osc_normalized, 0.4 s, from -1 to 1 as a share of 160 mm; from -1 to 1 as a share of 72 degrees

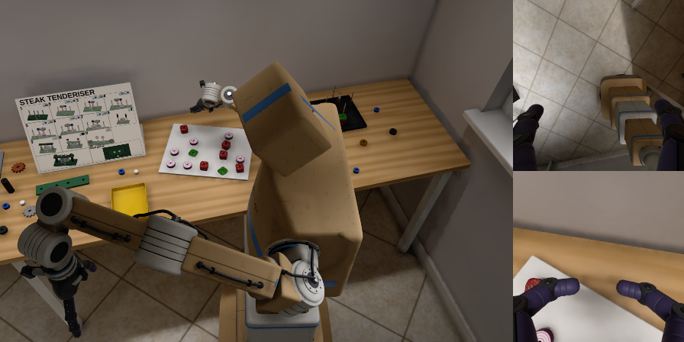R 295 -710 100, 20 -55 -81, -94 -35 1, 38, tips 0 -28 130, 0 27 131. L 483 256 421, 0 0 -100, 0 -100 0, 126, tips 0 75 146, 0 -74 147. Base. Camera 124 649 1336, -2 -64 -77, -100 2 1

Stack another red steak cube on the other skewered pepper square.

[0.481, 0.195, -0.119, 0.002, -0.002, -0.021, 0.40, 0.000, 0.000, 0.000, 0.000, 0.000, 0.000, 0.002, -0.001, 0.001, 0.000, 0.000, 0.000, -1.00, 0.000, 0.000, 0.000, 0.000, 0.000, 0.000, 0.000, 0.000, 0.000]
